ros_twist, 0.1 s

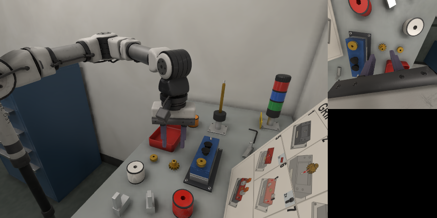R 684 -58 101, 0 0 -100, -97 26 0, 40. Base. Camera 594 -459 409, 14 89 -44, 99 -17 -2

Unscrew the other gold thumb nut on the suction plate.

twist: {linear: {x: 0.062, y: -0.054, z: 0.040}, angular: {x: -0.01, y: 0.01, z: -1.98}}
gripper: {position: 0.040}
cmd_vel: {linear: {x: 0.000, y: 0.000}, angular: {z: 0.00}}
